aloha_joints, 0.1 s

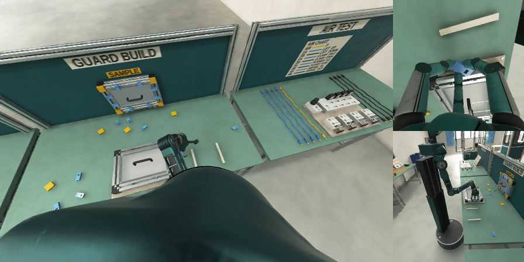R joints -40 3 110 -33 -89 -131, 387 175 99, 0 -1 -100, -96 28 -1, 22, tips 0 -19 151, 17 10 152, -16 10 152. Torso joints 811. Base. Camera 97 15 842, 52 12 -85, 22 -97 0
[-0.692, 0.059, 1.924, -0.571, -1.546, -2.289, 0.15, 0.000, -0.019, 0.151, 0.017, 0.010, 0.152, -0.016, 0.010, 0.152, 0.811, 0.000, 0.000, 0.000]

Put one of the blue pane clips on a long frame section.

[-0.870, -0.015, 2.009, -0.517, -1.516, -2.366, 0.05, 0.000, -0.011, 0.148, 0.005, 0.003, 0.146, -0.004, 0.003, 0.146, 0.811, 0.000, 0.000, 0.000]
